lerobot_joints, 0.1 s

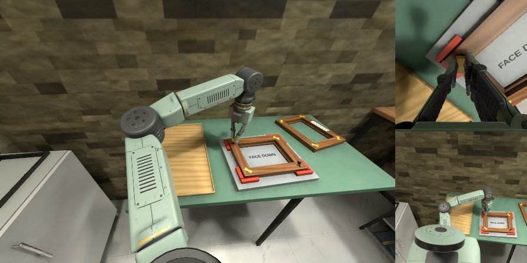R joints -17 103 79 92 77 100 -30, 682 -268 79, 0 0 -100, -73 -68 -1, 12. Torso joints 619. Base. Camera 240 -16 490, 77 -15 -62, -19 -98 0
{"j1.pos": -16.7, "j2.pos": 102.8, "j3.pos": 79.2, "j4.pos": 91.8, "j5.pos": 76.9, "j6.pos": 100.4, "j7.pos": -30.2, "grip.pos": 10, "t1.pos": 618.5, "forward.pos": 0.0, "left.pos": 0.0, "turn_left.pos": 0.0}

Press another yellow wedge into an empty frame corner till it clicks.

{"j1.pos": -16.8, "j2.pos": 102.0, "j3.pos": 79.9, "j4.pos": 92.1, "j5.pos": 77.3, "j6.pos": 99.8, "j7.pos": -30.2, "grip.pos": 6, "t1.pos": 618.6, "forward.pos": 0.0, "left.pos": 0.0, "turn_left.pos": 0.0}
